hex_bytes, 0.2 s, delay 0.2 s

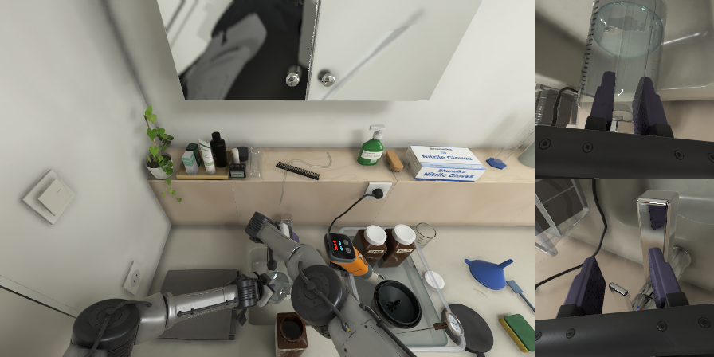R 79 751 403, 61 79 10, -79 61 0, 48. L -3 836 283, 39 83 39, -71 0 70, 22. Base. Head -6 46. Camera 891, 0 72 70, 100 0 0

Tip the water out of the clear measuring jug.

7FE80166F8008008007E7800800800800800800FEF800800800800800
